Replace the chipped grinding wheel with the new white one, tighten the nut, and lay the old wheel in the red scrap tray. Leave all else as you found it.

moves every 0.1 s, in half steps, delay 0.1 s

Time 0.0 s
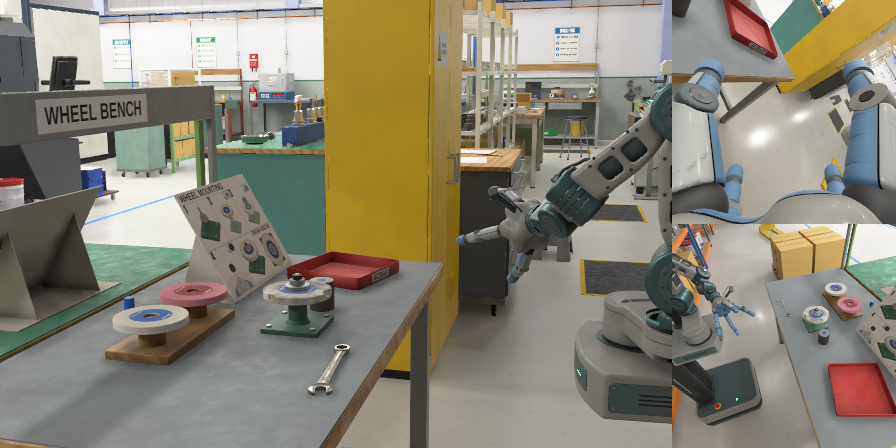C512 R587590650481534592597492523160t500407658i593500658m500593658r407500658e635522556

hold
R500494500
R500480500e502482501
R500464500e500464500
R499452502e502454499
R500450500e505456495
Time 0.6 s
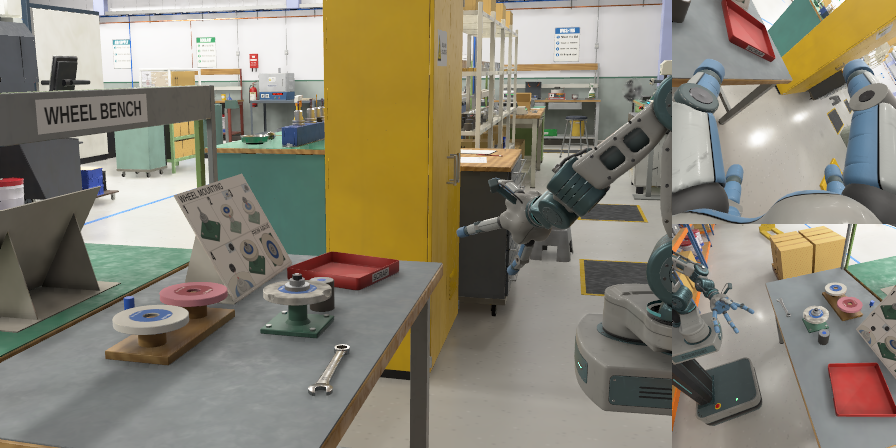C512 R587585650480534592597492523160t500407658i593500658m500593658r407500658e636519555

R502452501e505456497
R500458500e498456501
R500472500e488458507
R500488500
hold
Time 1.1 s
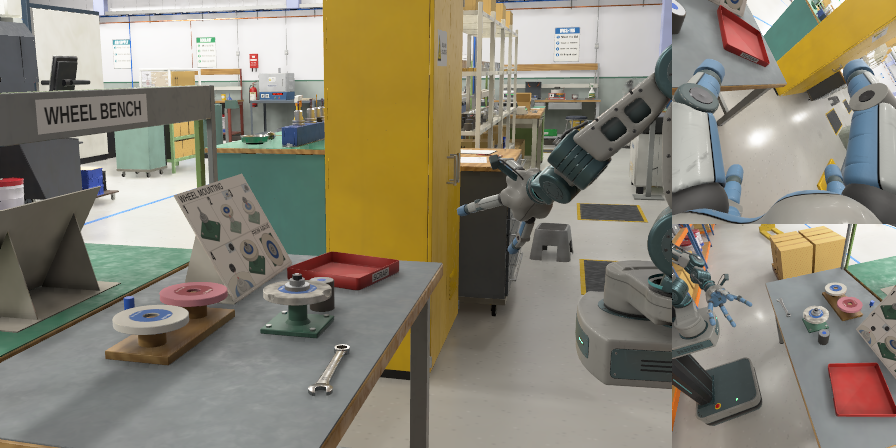C512 R587574650481534592597492523160t500407658i593500658m500593658r407500658e636507555

hold
hold
hold
hold
B504500495
B513500484
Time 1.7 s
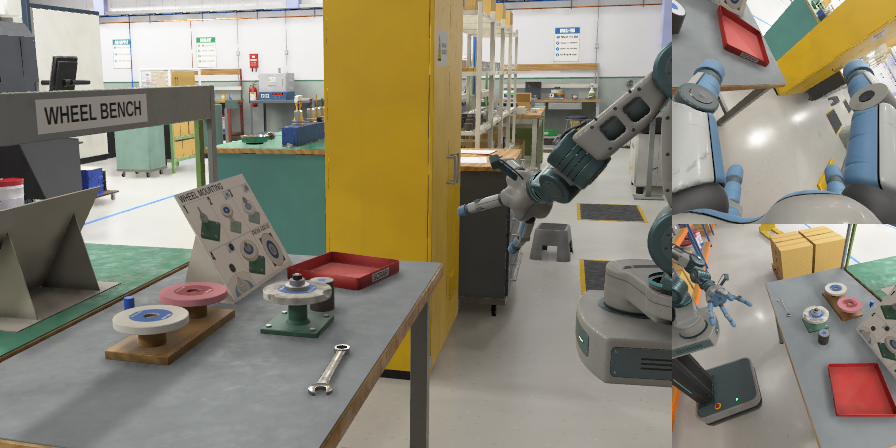C512 R587575650481534592597492523160t500407658i593500658m500593658r407500658e635507556

B525499470
B536499456
B546498445
R499500502 B553497436
R499500504 B558496430
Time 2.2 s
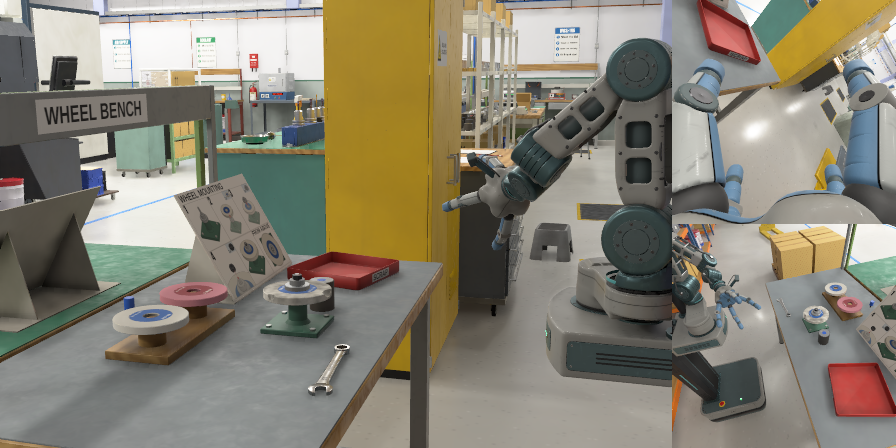C512 R580574662492534594599492511160t500407658i593500658m500593658r407500658e616506562

B561496428
B562496429
B559496431
B554497436
B548497445
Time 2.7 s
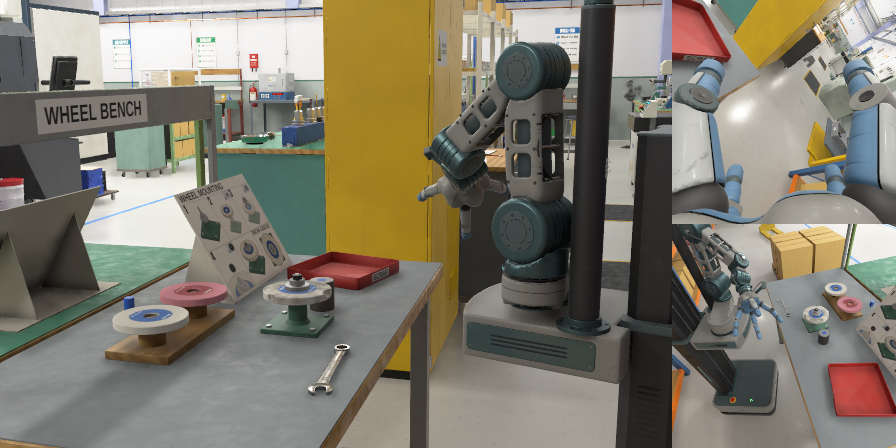C512 R571575690518534592598492484160t500407658i593500658m500593658r407500658e579506585

B539498456
B528499468
R503500497 B516499483
hold
R501500498
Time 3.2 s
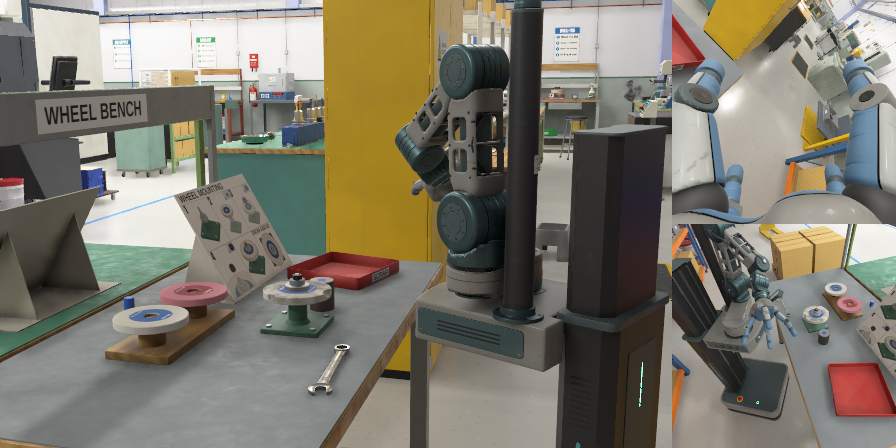C512 R569575707532534589595492469160t500407658i593500658m500593658r407500658e561506602

R501498498
hold
hold
R500500500
hold
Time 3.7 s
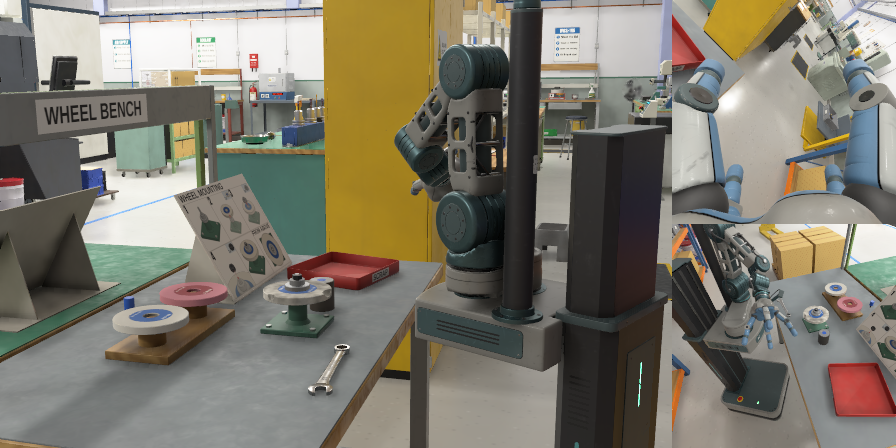C512 R569574707532534589595492469160t500407658i593500658m500593658r407500658e561506602

hold
R500500500495494486500t500503500i497500500m500497500r503500500
R500500500490490475500t500512500i488500500m500488500r512500500
R500500500493492479500
Rt500511500i489500500m500489500r511500500
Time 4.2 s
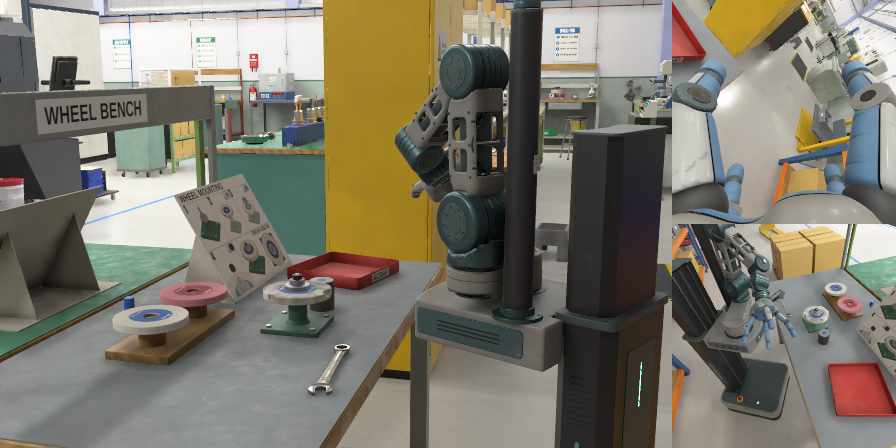C512 R569575707531534589595483473159t500411658i589500658m500589658r411500658e561507602

Rt500511499i490500499m500490499r510500499
Rt500511500i489500500m500489500r511500500
Rt500511500i489500500m500489500r511500500
Rt500512500i489500500m500489500r511500500
Rt500512500i489500500m500489500r511500500
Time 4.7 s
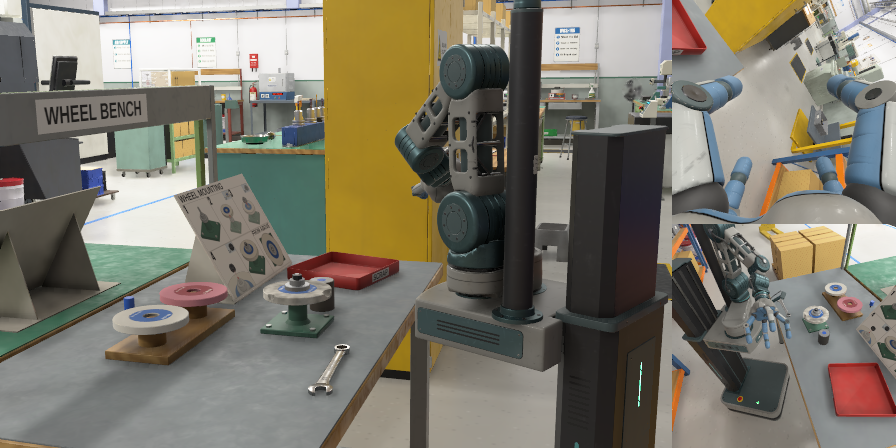C512 R569575707531534589594479475124t500430658i572500658m500572658r428500658e561507602

R496502501t500511500i489500500m500489500r511500500
R489504501498500501500t500512500i489500500m500489500r511500500
R482506503496500501500t500512500i489500500m500489500r511500500
R474510503493498502500t500512500i488500500m500488500r512500500
R466514503491496504500t500512500i488500500m500488500r512500500
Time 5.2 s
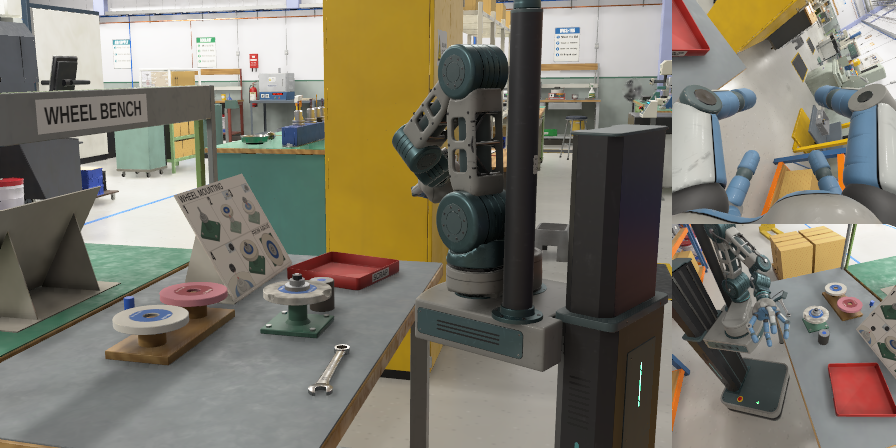C512 R567575707531535588595479475089t500448658i556500658m500556658r444500658e560507603

R459516505491496504500t500512500i488500500m500488500r512500500
R453518506489496503500t500513500i487500500m500487500r513500500
R444520507487496503500t500513500i487500500m500487500r513500500
R438522506484494504500t500506500i487500500m500487500r513500500
R431524504484492504500t500505500i492500500m500492500r508500500e471498515
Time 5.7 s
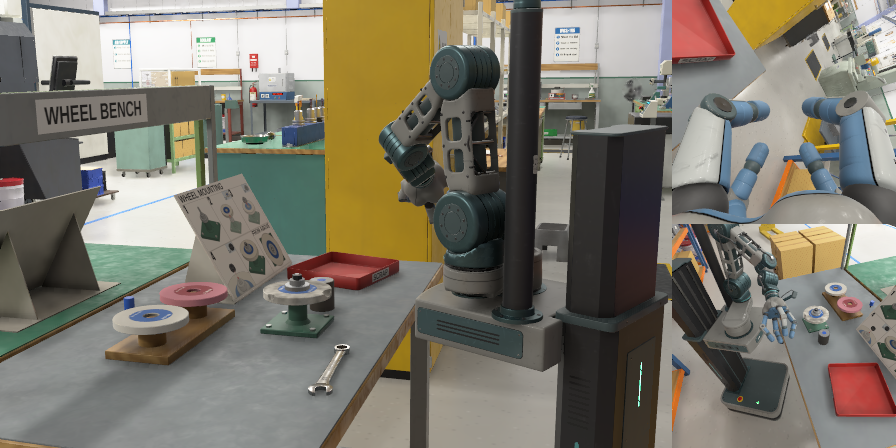C512 R556580709527544585596480480052t500467658i539500658m500539658r461500658e557507606

R424524504482492505500t500505499i494500498m500494498r506500498
R420528505480490505500t500502500i496500500m500496500r504500500
R419528501478488504500t500504498i492500497m500492497r508500497
R414528497477488502500t500499500i498500500m500498500r502500500
R409528498475486501500e472498536
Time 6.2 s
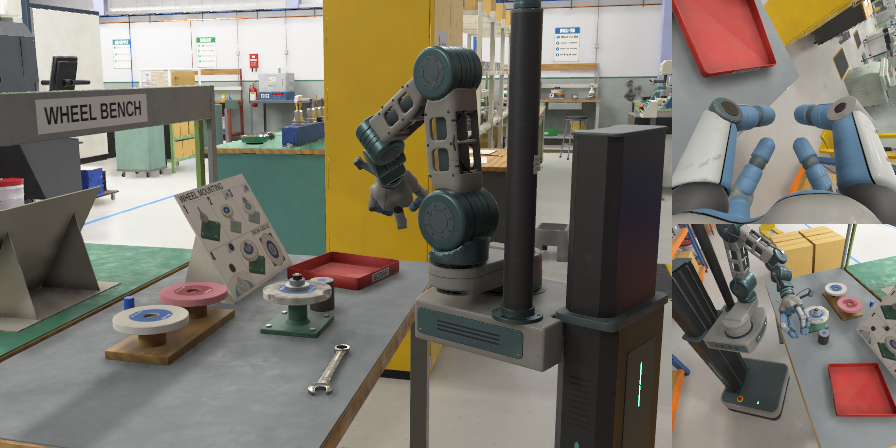C512 R536587709519559579598481491036t500473657i528500657m500528657r472500657e550507611

R410528496473484501500e477496539
R412526495473484501500i501500501m500501501r499500501e480498542
R414524487471482500500e480500542
R416520481471480498500e484498543
R422520481470478496500e485500546
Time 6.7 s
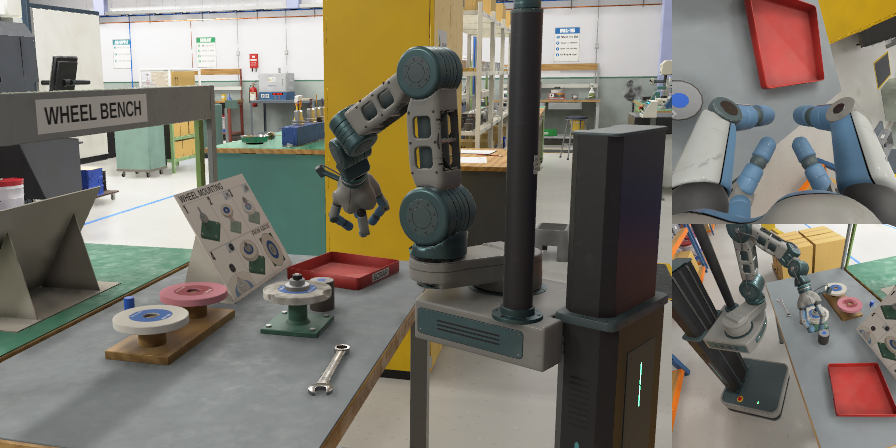C512 R512594707509576564598481509036t500472657i527500657m500527657r472500657e543507621

R427516478470478496500e489500549
R435512474471476494500e493500550
R440508471471474494500e496500551
R440506471472472495500e498500551
R436502470476468498500e498500553
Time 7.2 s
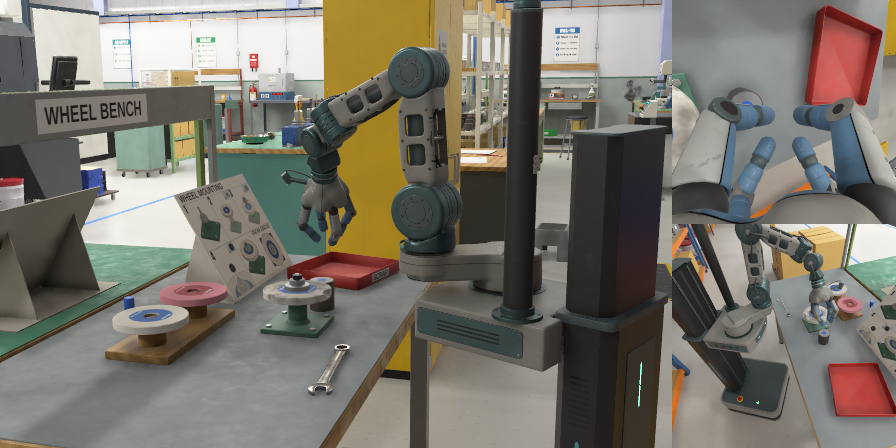C512 R493599700503590544592481533036t500472657i527500657m500528657r472500657e540507633

R436498470478466498500e498500551
R441496467480466499500e498500551
R447496465482466499500e501502550
R457494461482466497500e504502547
R467490460484466498500e507502543
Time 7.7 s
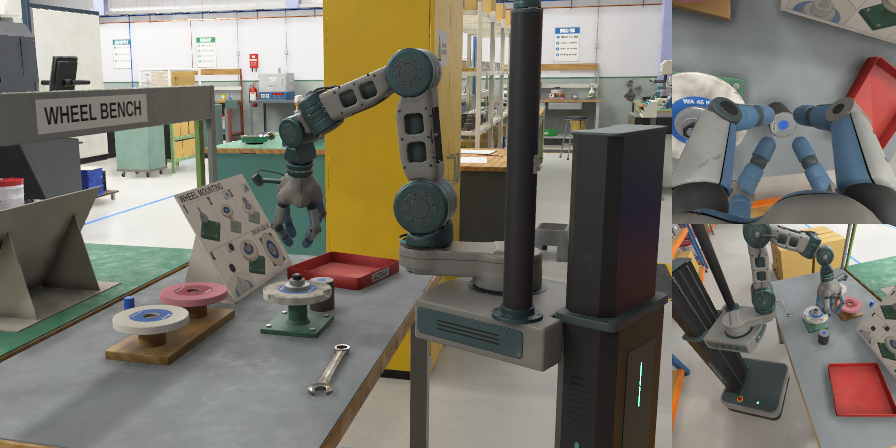C512 R476598691495596526577487562036t500472657i527500657m500528657r472500657e539507646

R476490458485466496500e509500542
R484490458486468496500e510500538
R492490461486470496500e511500534
R498488460487470494500e512502532
R504488462489470495500e512502530
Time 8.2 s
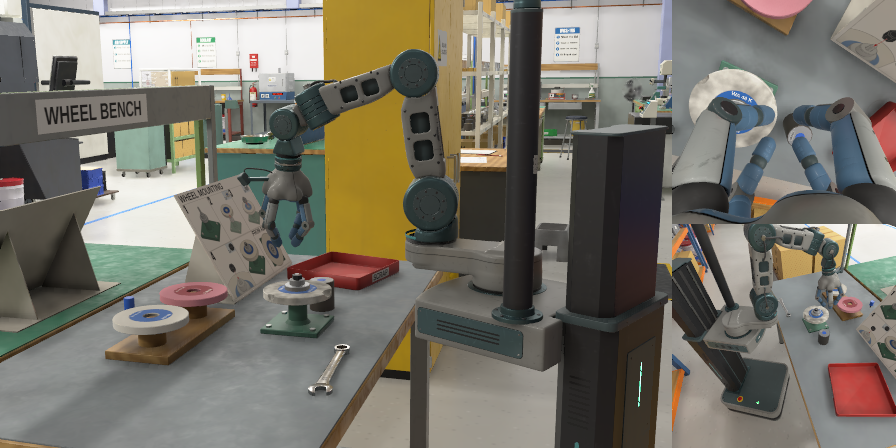C512 R471596681494599514558492581036t500472657i527500657m500528657r472500657e541507656

R508490465491474495500e513502527
R511490466493476496500e513500522
R513490468493478494500e511502520
R514490473493480494500e510502515
R515492475495482496500e511502513
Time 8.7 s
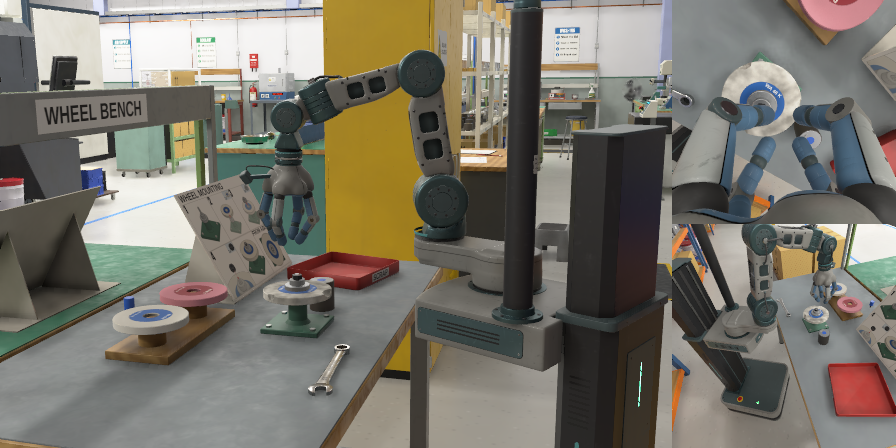C512 R473593670497600504534497594036t500472657i527500657m500528657r472500657e544507662

R514492479495484496500e511500511
R511494482497486497500e508500510
R510496486497488497500e504500507
R508496488497492497500e505500505
R507496491498496499500
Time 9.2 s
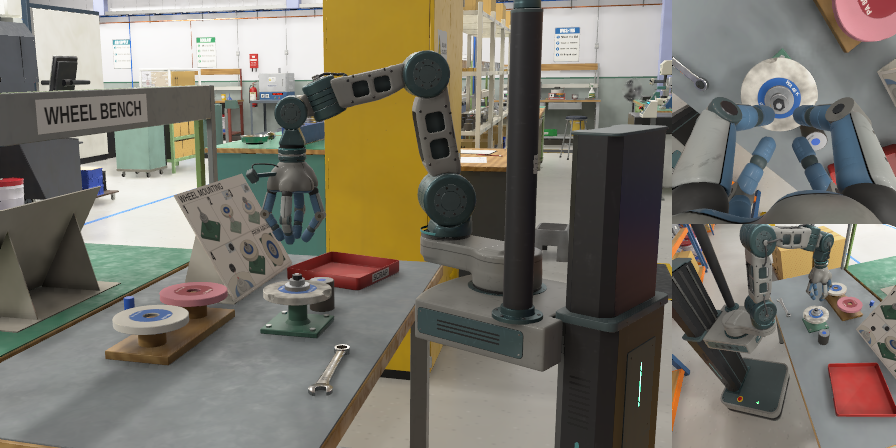C512 R476591664499600501520499598036t500472657i527500657m500528657r472500657e546507665

R503498497500498500500
hold
hold
hold
R502516501498516499500t500501500i498500499m500498499r502500499
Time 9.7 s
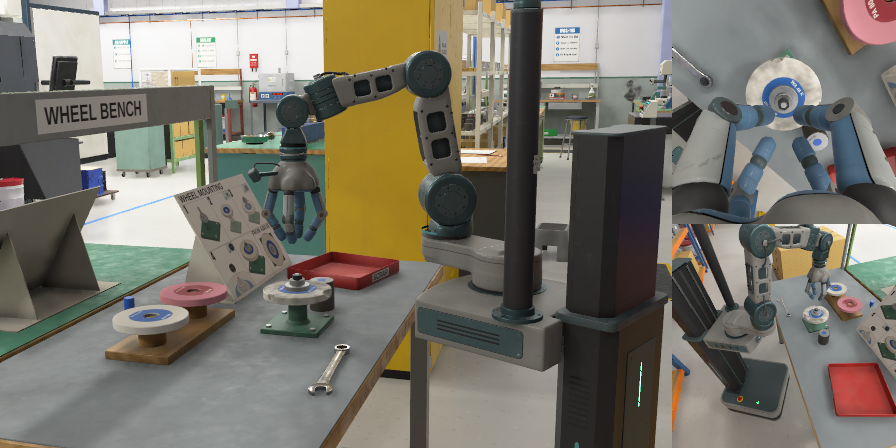C512 R477591663500600500518500598036t500472657i527500657m500528657r472500657e547507665

R502532501498534499500t500505498i492500497m500492497r508500497
R501550502500554500500t500502500i496500499m500496499r504500499
R502560501500566500500t500505498i491500497m500491497r509500497
R502562501500568500500t500498502i504500502m500504502r496500502
R502554501500560500500t500498501
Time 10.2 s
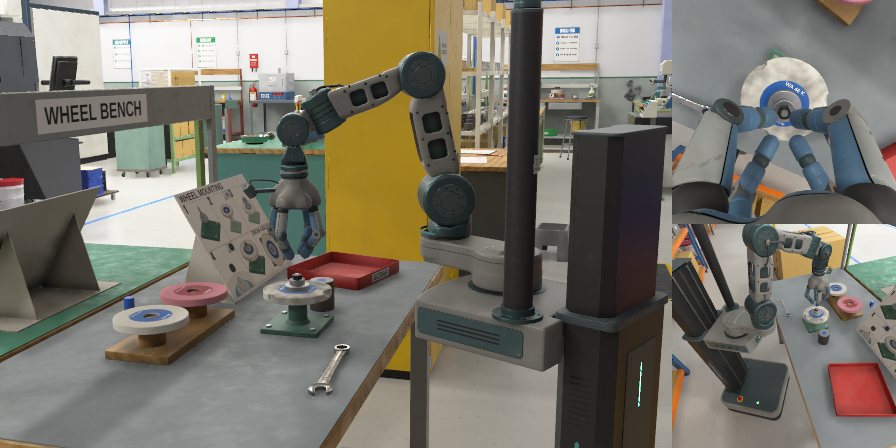C512 R477602663500600500556500583025t500477656i521500655m500521655r479500655e544508664

R502540501500552500500i506500502m500506502r494500502
R502530501500544500500
R500522500500536500500
R500518500500530500500t500506500i494500500m500494500r506500500
R500510500499518502500t500502499i498500499m500498499r502500499
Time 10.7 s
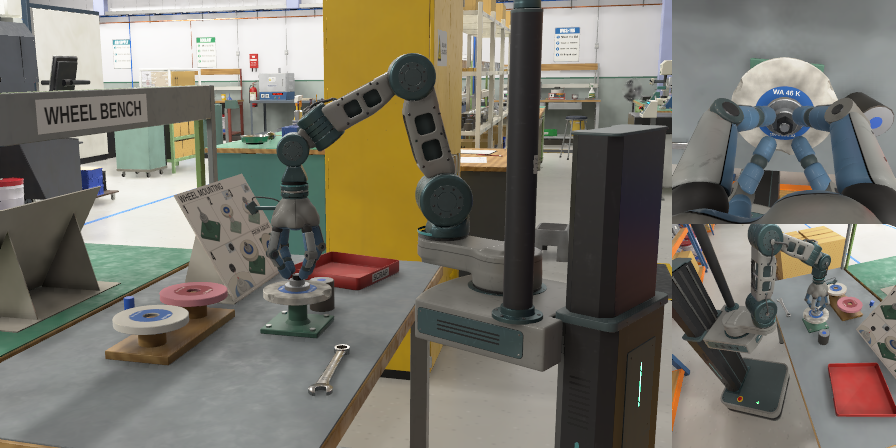C512 R477611663501600499585500552033t500474657i526500657m500526657r474500657e539509663

Rt500505498i492500497m500492497r508500497
Rt500505500i495500500m500495500r505500500
R500500500500500500500t500503501i497500501m500497501r503500501
Rt500502501i499500502m500499502r501500502
Rt500504501i502500501m500497501r503500501
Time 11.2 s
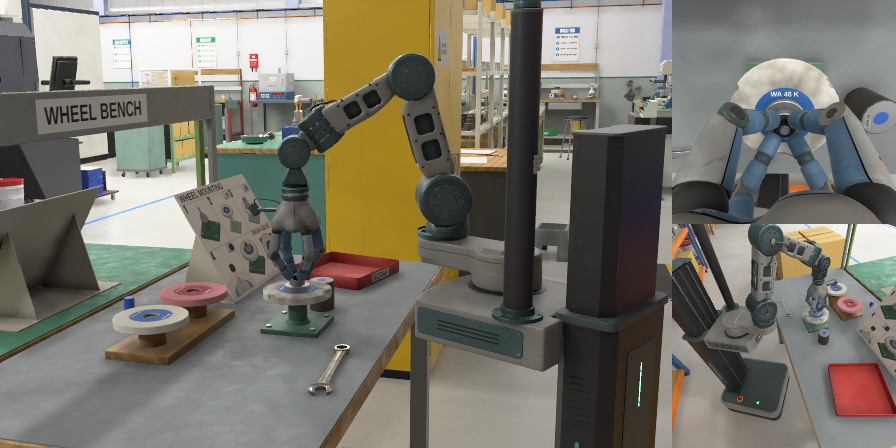C512 R477612663500600499588500547020t500481657i520500657m500519657r481500657e539509663

Rt500502499i497500499m500497499r503500499
Rt500505497i492500496m500493496r507500496
Rt500505496i491500495m500492495r508500495
Rt500506497i490500496m500490495r509500496
Rt500507497i490500495m500489495r510500495
hold
Rm500490495
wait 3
R502498501500450500500
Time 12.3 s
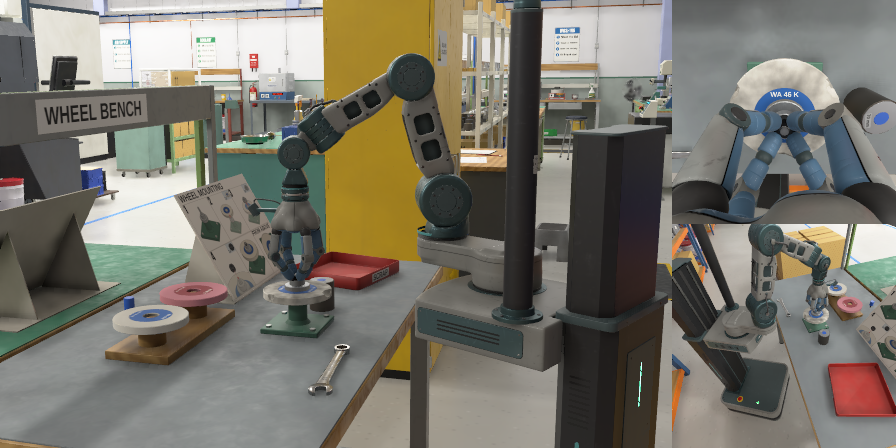C512 R477612663500600499588500548015t500483656i518500656m500517657r483500656e538509663

R502498501500402500500
R501498502500380500500i489500495m500489494
R501498502500378500500t500508496i487500494m500487493r512500494
R501498502500376500500t500509495i486500493m500485492r513500493
R499498502500378500500t500510495i485500492r514500492
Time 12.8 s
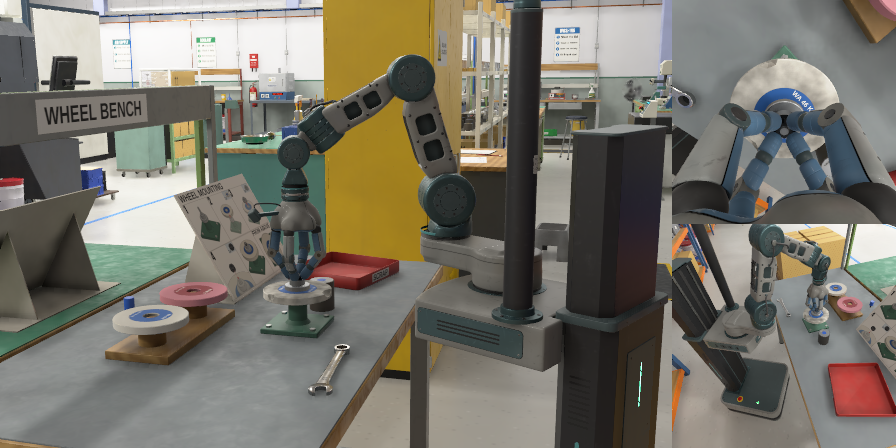C512 R478612663501600500518500598015t500483656i518500656m500517656r483500656e539509665

R499498502499378502500e505506514
R500498500499378502500
R500498500500378500500
R500498500500378500500
R500498500500376500500
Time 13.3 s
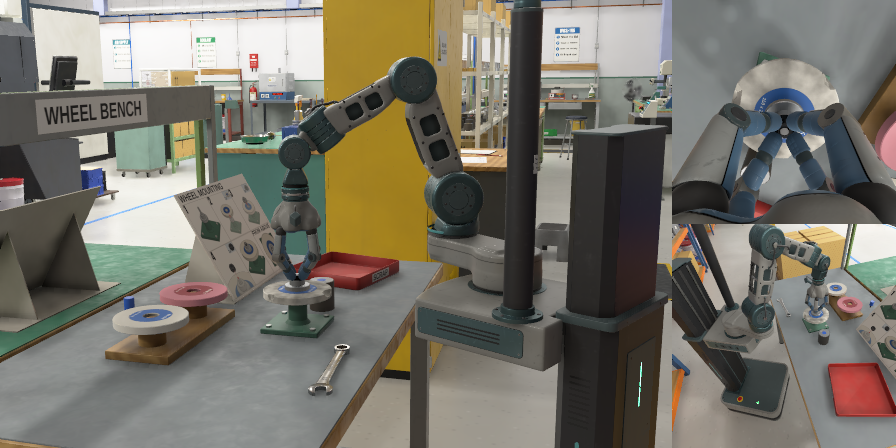C512 R478612664500600500420500560015t500483656i517500656m500517656r484500656e539510667

R500498500500376500500
R500498500500378500500
R500498500500378500500
R501498498500378500500
R501498498500378500500
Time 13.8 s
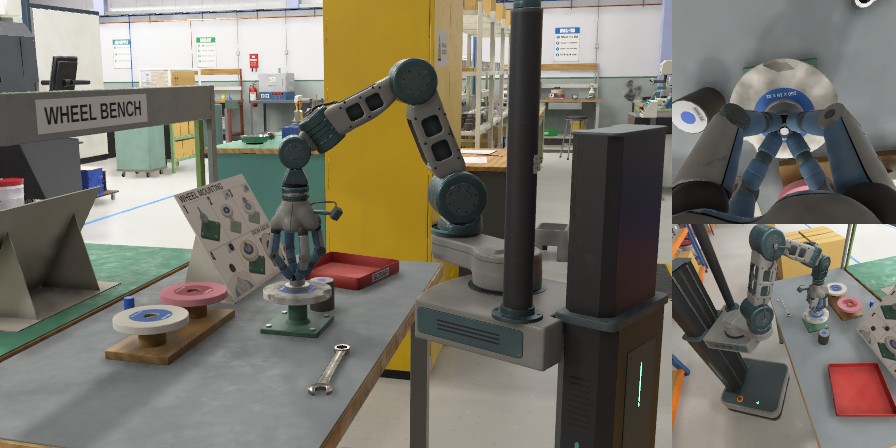C512 R477612664500600500411500454015t500483656i517500656m500517656r484500656e540511668

R502498499500376500500
R502498501500376500500
R502498501500378500500
R502498501500378500500
R502498501500378500500
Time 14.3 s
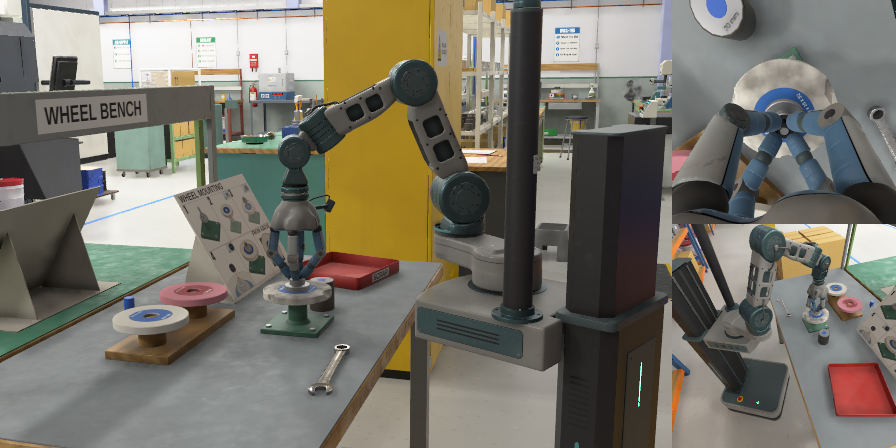C512 R477612664500600499502499400015t500483656i517500656m500517656r484500656e540512668

R502498501500378500500
R502498501500378500500
R502498501500386500500t500507496i489500494m499488494r510500495e507508506
R502498501500430500500t500502499i496500498m500496498r503500498
R502498501499486502500t500499500i501500500m500501500r499500500
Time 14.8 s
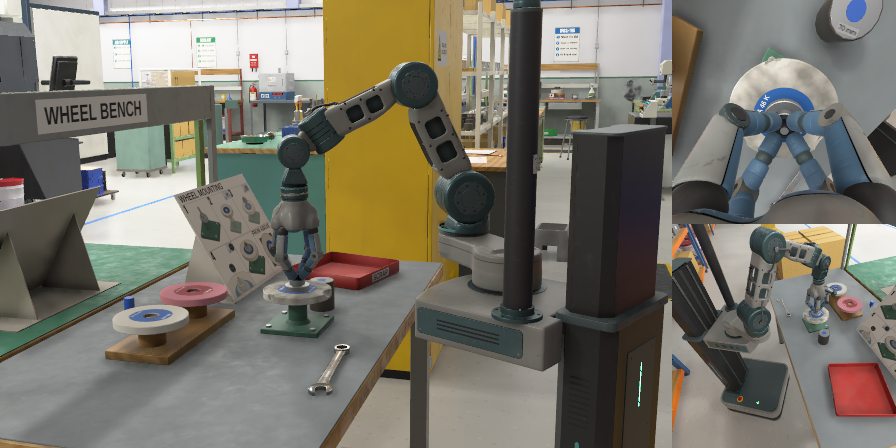C512 R477612663501600500588499452015t500483656i517500656m500517656r483500656e540513669

R502500501500550500500t500497500i503500500m500503500r497500500
R502500501500598500500t500496500i504500500m500505500r496500500
R500500500500618500500m500504500
R499500502500622500500
R499498502500622500500t500498500i502500500m500502500r498500500
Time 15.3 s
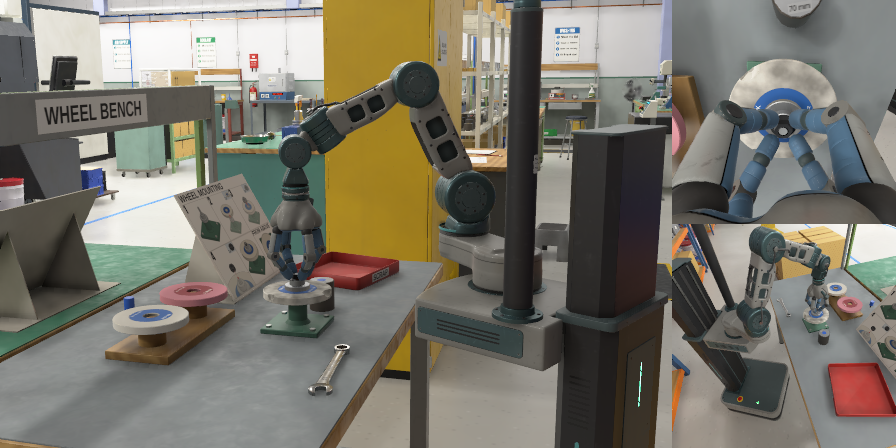C512 R478612664500600500541500409024t500478656i521500656m500522657r479500656e541513669

R500500500500622500500t500498501i502500501m500502501r498500501
R500500500501622498500t500498501i502500501r497500501
R499500498501622498500t500498501i502500501m500502501
R500500500500622500500
R500500500500620500500
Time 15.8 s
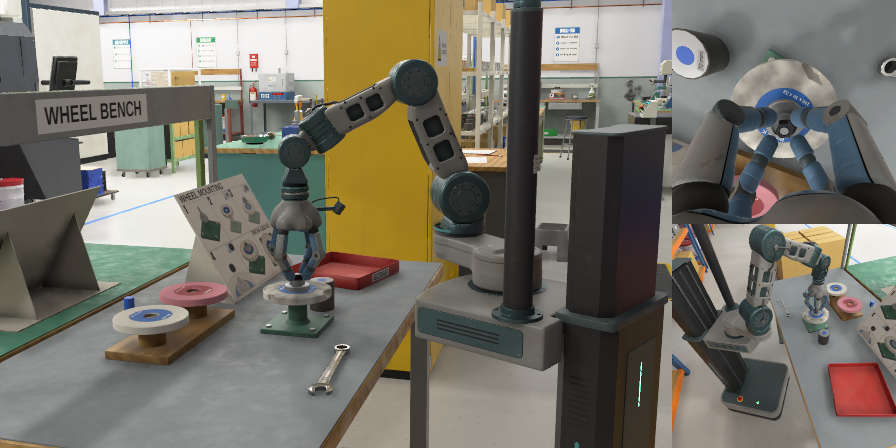C512 R477612663500600500436500423029t500476657i524500657m500524657r476500657e540512668

R500500500500620500500i501500500
R500500500500622500500
R500500500500622500500
R502498501500622500500
R502500501500622500500
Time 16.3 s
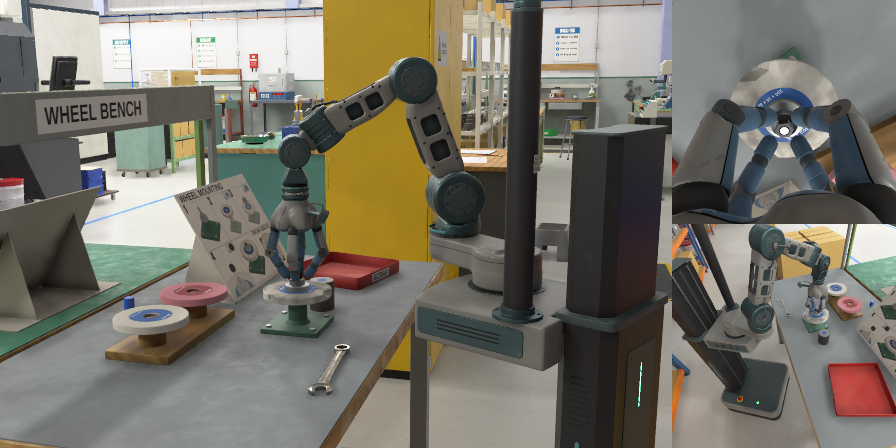C512 R478612664500600500402500522030t500475657i525500657m500525658r476500657e540511667

R500500500500622500500e500502500
R500500500500620500500
R499500502500622500500
R498500499500622500500
R500500500500622500500
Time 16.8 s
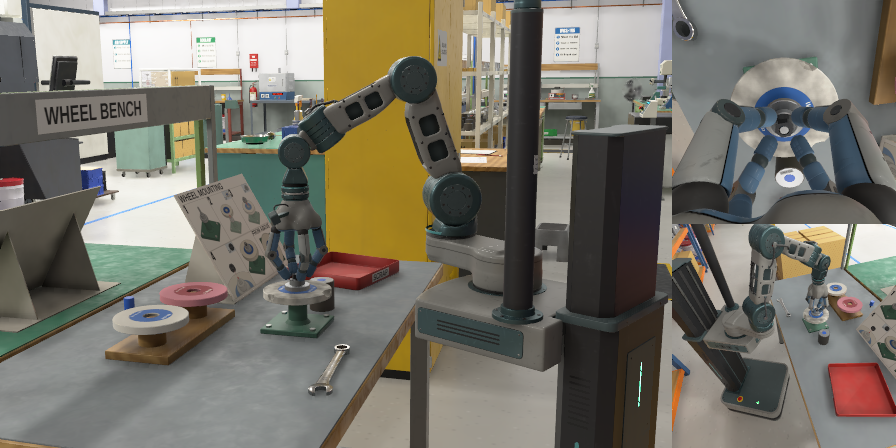C512 R478612664500600500476500597030t500475657i525500657m500525658r476500657e539510666

R502500501500622500500
R502500501500620500500t500505500i495500500m500495500r504500500
R500500500500620500500
R500500500500614500500t500505500i495500500m500495500r504500500
R500498500500574500500t500505500i495500500m500495500r504500500
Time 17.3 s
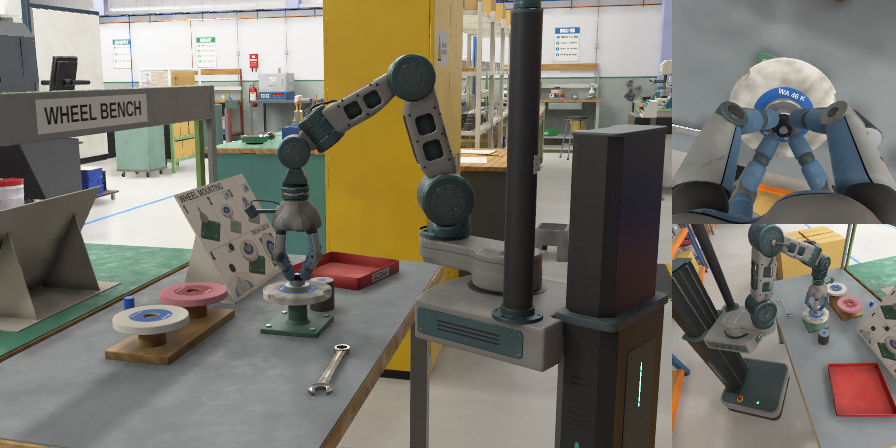C512 R478612664500600499575500566023t500479658i521500657m500521658r478500657e539509664

Rt500500499i495500500m500495500r504500500
Rt500499500r504500500
Rt500504498i496500498m500496498r503500498
Rt500509497i489500494m500490494r510500495
R500500500500474500500t500513494i483500490m500483490r516500491
R500500500500426500500t500512494i482500490m500482490r517500491
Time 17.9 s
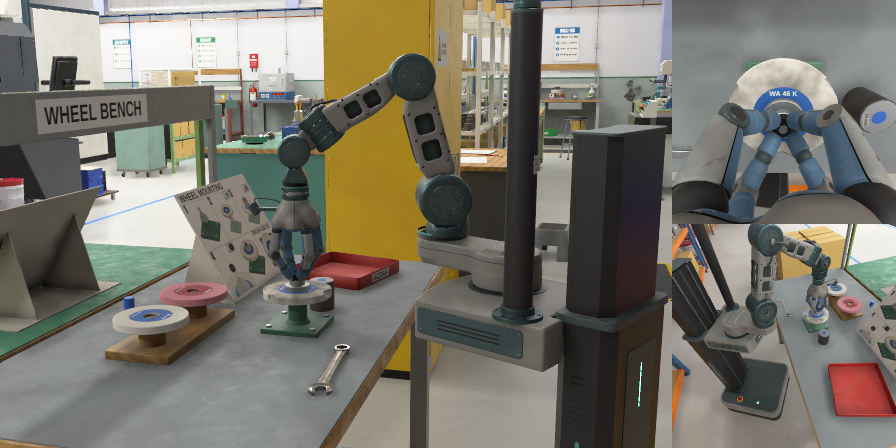C512 R478612664500600499588500548016t500482657i518500658m500517657r482500657e539509663

R500500500500390500500t500510495i485500492m500485492r514500493
R501500498500378500500t500511495i484500491m500483491r516500492
R501500498500378500500
R501500498500378500500e505506514
R500500500500378500500
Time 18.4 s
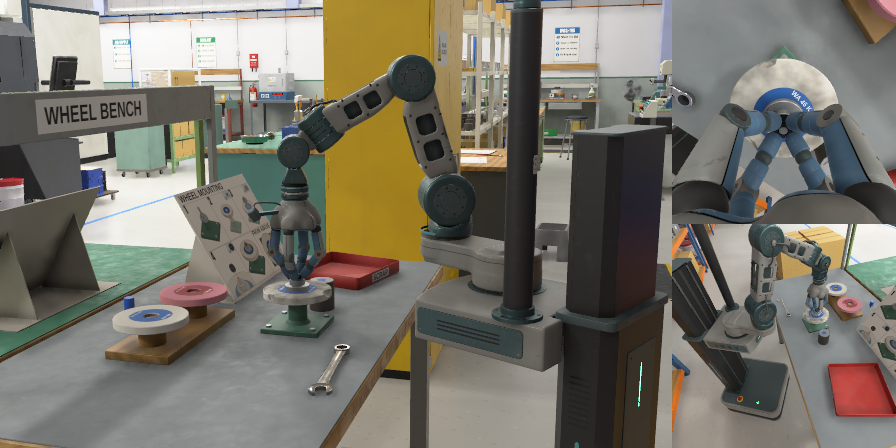C512 R477612664500600500518500598014t500483657i517500657m500516657r483500656e539509665

R502500501498378501500
R501500498498378499500
R502500501500376500500
R502500501500376500500
R502500501500378500500
